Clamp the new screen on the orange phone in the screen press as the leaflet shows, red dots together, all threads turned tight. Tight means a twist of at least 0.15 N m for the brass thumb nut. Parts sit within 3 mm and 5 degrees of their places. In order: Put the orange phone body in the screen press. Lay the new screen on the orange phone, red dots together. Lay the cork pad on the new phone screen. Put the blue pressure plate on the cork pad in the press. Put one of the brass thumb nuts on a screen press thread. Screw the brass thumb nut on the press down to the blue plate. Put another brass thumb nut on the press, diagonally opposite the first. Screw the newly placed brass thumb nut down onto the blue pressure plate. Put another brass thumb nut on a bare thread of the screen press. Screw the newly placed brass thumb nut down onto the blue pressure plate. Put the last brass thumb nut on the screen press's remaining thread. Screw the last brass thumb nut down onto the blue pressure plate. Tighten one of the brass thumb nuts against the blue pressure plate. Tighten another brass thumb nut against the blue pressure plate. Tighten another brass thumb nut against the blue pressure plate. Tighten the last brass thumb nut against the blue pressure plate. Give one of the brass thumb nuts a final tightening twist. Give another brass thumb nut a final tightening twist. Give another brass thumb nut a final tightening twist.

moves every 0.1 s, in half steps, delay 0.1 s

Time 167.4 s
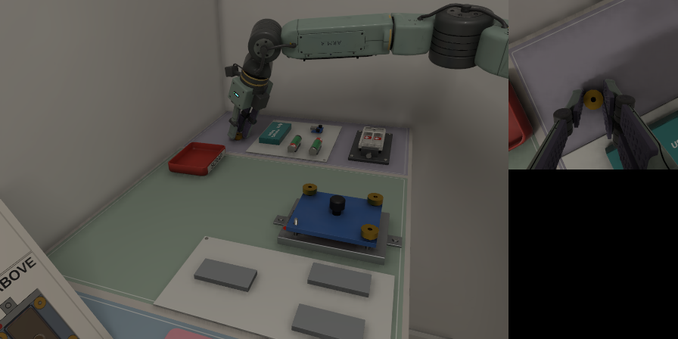C527 R488588476471591531573500568023e593529435

R504418495500498500500
R505410483500496500500
R512432452501490498500
R521464416499484498500
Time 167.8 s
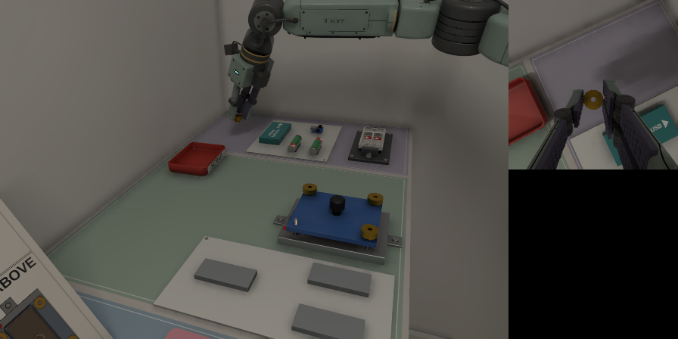C527 R489573475470591530572500569023e594522434

R526488399499480498500
R529498394497478497500
R528502393497478497500
R528502393497480497500
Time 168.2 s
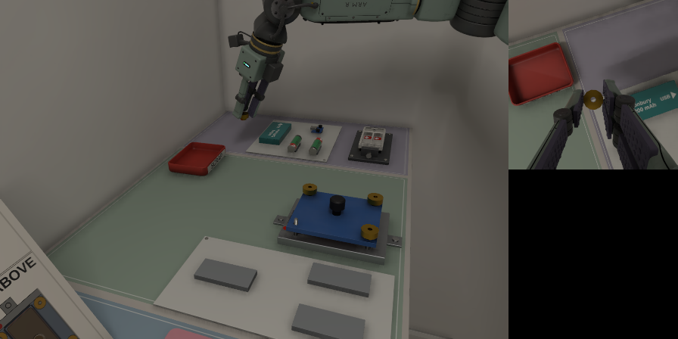C527 R494568452467591525560499580023e606515438

R528502392497478497500
R528500392498478499500
R526502391498478499500e513494504
R528502392498478499500e508496502
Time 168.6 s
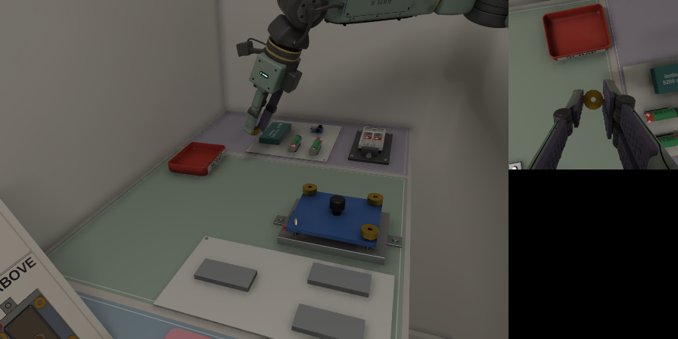C527 R500568429465591520547499588023e610512439

R528502393498478499500
R527500389498478499500
R526500391498478499500
R528502392498478499500e485522502
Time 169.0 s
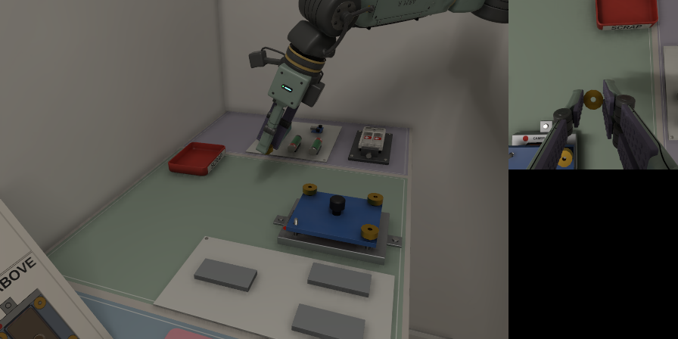C527 R506568407462592514533500594023e610509438

R528500393499478502500e480530503
R528502393499478502500
R527506395499480502500
R525514401499480502500
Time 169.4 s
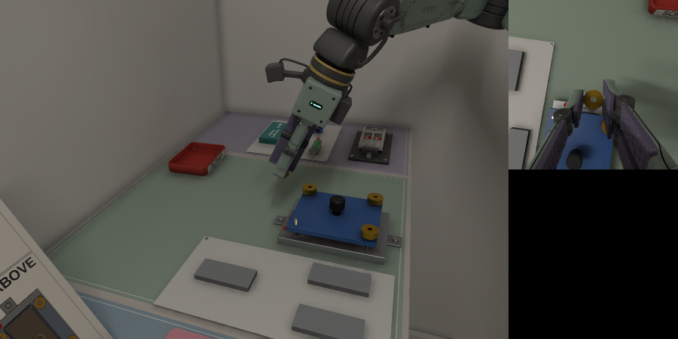C527 R512568384459591507517500598023e605513437

R516530438499488502500
R507542469500494500500
R503530490
R501510498
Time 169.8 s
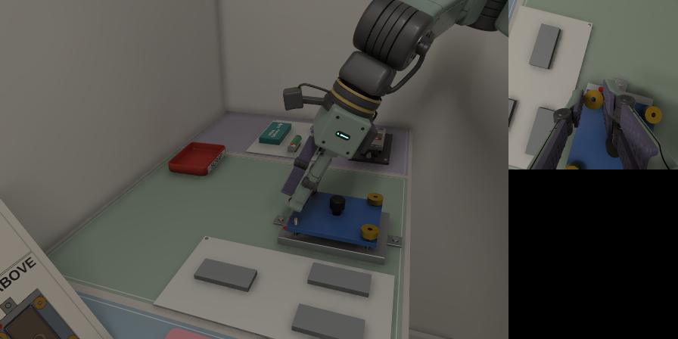C527 R515575372458591504510500600023e602514436

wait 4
R499500502
hold
R499500502
hold
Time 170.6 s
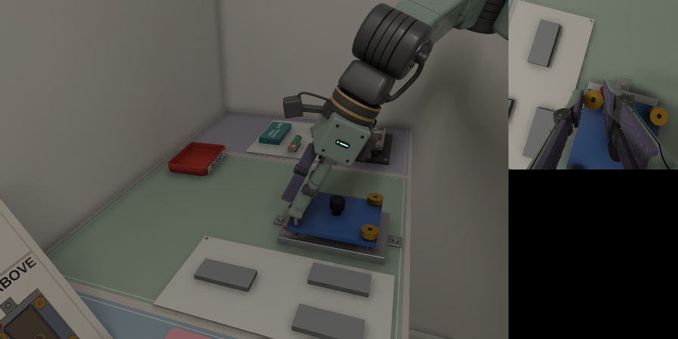C527 R515575372458591504510500600023e602515436

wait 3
R500502500
R500506500
R500508500
R500508500
